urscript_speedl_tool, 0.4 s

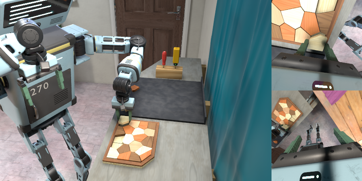R -312 430 645, 0 100 0, -64 0 -77, 110. L -83 812 963, 0 100 0, -98 0 19, 54. Base. Camera 877, -1 55 83, 100 3 0

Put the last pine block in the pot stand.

speedl(in_tool([0.000, 0.000, 0.000, 0.00, 0.00, 0.00]), a=5) # right
rq_move(0) # right
speedl(in_tool([0.001, 0.002, 0.010, 0.00, 0.00, 0.00]), a=5) # left
rq_move(142) # left
set_base([0.000, 0.000, 0.000])
